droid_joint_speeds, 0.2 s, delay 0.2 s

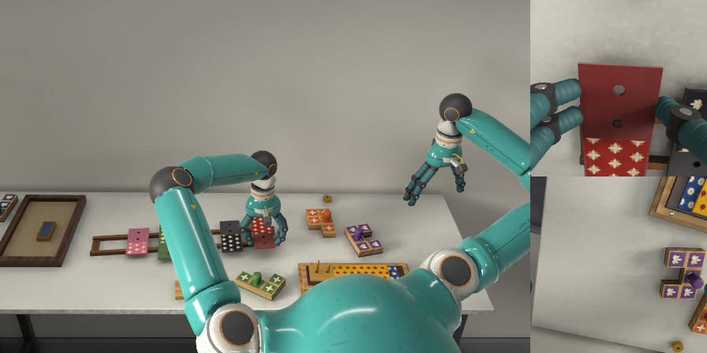R joints 152 112 -84 114 -62 115 129, 378 -392 213, 0 1 -100, 0 100 1, 126, tips 0 -75 146, 12 74 147, -12 74 147. L joints 148 42 -109 88 -58 70 141, 532 5 46, -2 -3 -100, 24 97 -3, 51, tips 0 34 145, 12 -34 147, -12 -34 147. Torso joints 293. Base. Camera -578 433 1063, 77 -30 -57, -35 -94 2

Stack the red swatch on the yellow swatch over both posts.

[0.00, 0.00, 0.00, 0.00, 0.00, 0.00, 0.00, 0.00, 0.000, 0.000, 0.000, 0.000, 0.000, 0.000, 0.000, 0.000, 0.000, 0.00, 0.00, 0.00, 0.00, 0.00, 0.00, 0.00, 0.71, 0.000, 0.000, 0.000, 0.000, 0.000, 0.000, 0.000, 0.000, 0.000, 0.000, 0.000, 0.000, 0.00]
